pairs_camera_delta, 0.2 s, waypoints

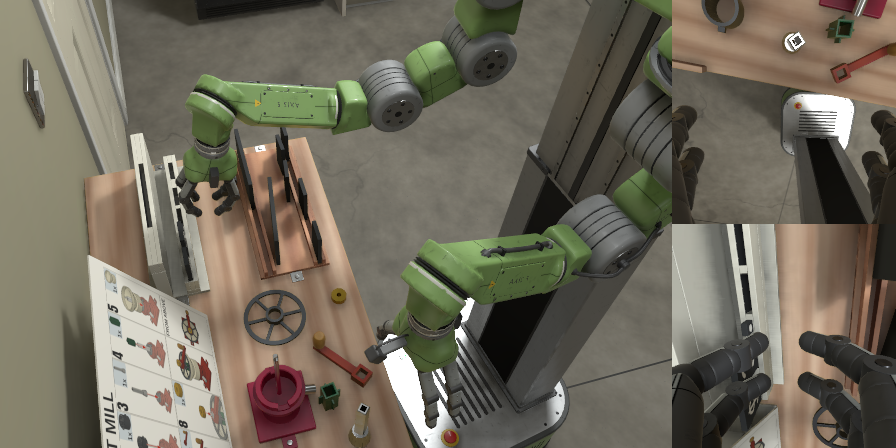R -243 -40 1290, -20 61 77, 95 -8 30, 22, tips 18 -19 146, 18 19 146, -18 19 147, -18 -19 146. L 118 213 997, -2 60 80, -43 -73 53, 126, tips 18 74 147, 18 -74 147, -18 -74 147, -18 74 147. Base. Camera 2009, 2 -60 -80

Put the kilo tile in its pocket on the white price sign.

R: position x=+36 y=-28 z=+24 rotation rx=+0.3 ry=+2.8 rz=-0.8 grip=+1 thumb thumb_x=+0 thumb_y=-1 thumb_z=+0 index index_x=+0 index_y=+0 index_z=+0 middle middle_x=+0 middle_y=+0 middle_z=+0 ring ring_x=+0 ring_y=-1 ring_z=+0 | L: position x=+0 y=+0 z=+0 rotation rx=-0.1 ry=-0.1 rz=+0.0 | base forward=+0 left=+0 turn_left=+0.0
